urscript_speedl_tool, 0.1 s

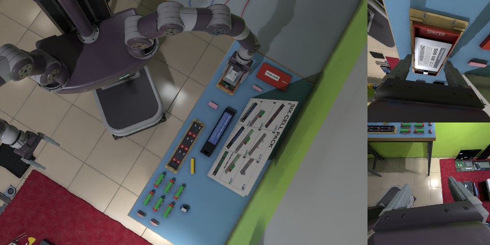R -532 1346 82, 56 73 -39, -42 -15 -89, 94. L 250 1509 473, -18 94 -30, 86 0 -52, 83. Base. Camera 1537, 1 99 16, 100 -1 0

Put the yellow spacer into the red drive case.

speedl(in_tool([0.000, 0.000, 0.000, 0.00, 0.00, 0.00]), a=5) # right
rq_move(0) # right
speedl(in_tool([-0.050, 0.010, -0.082, -0.01, 0.03, 0.05]), a=5) # left
rq_move(29) # left
set_base([0.000, 0.000, 0.00])
